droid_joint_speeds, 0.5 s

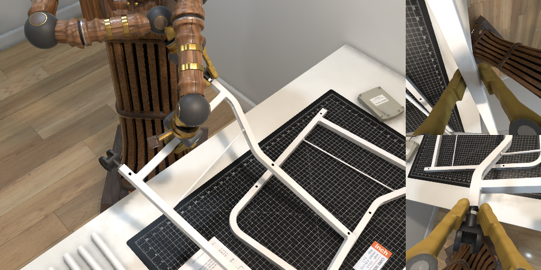R joints 79 -3 91 102 54 59 71, 352 235 1012, 20 63 -75, 68 -64 -36, 15. L joints 109 -11 -17 50 35 -80 133, 562 157 977, -30 -25 -92, -53 -76 38, 18. Torso joints 456. Camera 1299 252 1878, -65 -2 -76, -5 100 1

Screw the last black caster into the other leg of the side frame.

[-0.69, 0.28, 0.38, 0.03, 0.07, -0.55, 0.57, 0.91, 0.00, 0.00, 0.00, 0.00, 0.00, 0.00, 0.00, 1.00, 0.000]
